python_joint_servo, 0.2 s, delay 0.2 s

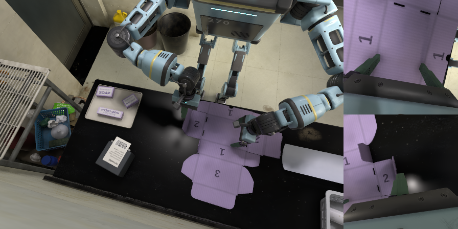R joints 105 31 -92 111 57 -83 83, 506 -101 80, 34 0 -94, 0 -100 0, 0. L joints 96 42 -87 96 85 -64 -39, 508 149 17, 0 -35 -94, -100 0 0, 107. Torso joints 388. Base. Camera 845 -9 941, -35 -16 -92, -28 96 -5
right.servo_j([1.838, 0.542, -1.612, 1.942, 0.988, -1.450, 1.451])
right.gripper.move(0.000)
left.servo_j([1.674, 0.735, -1.516, 1.684, 1.479, -1.113, -0.674])
left.gripper.move(0.107)
torso.move(0.388)
base.move(0.000, 0.000, 0.000)

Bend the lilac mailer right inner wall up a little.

right.servo_j([1.856, 0.579, -1.573, 2.030, 1.084, -1.516, 1.469])
left.servo_j([1.665, 0.730, -1.523, 1.677, 1.469, -1.102, -0.679])
